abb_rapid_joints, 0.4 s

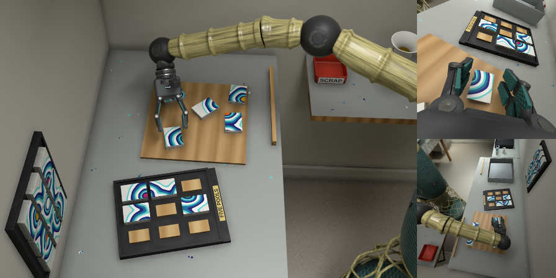R joints 104 5 33 41 12 -90 63, 922 16 77, -45 63 -63, 81 59 0, 64. Torso joints 547. Base. Camera 375 908 1384, 26 -55 -80, -90 -44 1
MoveAbsJ [103.6,5.2,32.5,41.3,12.2,-90.0,62.6], vmax, fine, tool0;
g_MoveTo 64.4;
Set_torso [546.6];
Set_base [0.0,0.0,0.0];

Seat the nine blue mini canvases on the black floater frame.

MoveAbsJ [101.6,4.8,32.2,39.9,12.1,-89.6,61.7], vmax, fine, tool0;
Set_base [0.2,0.0,0.0];
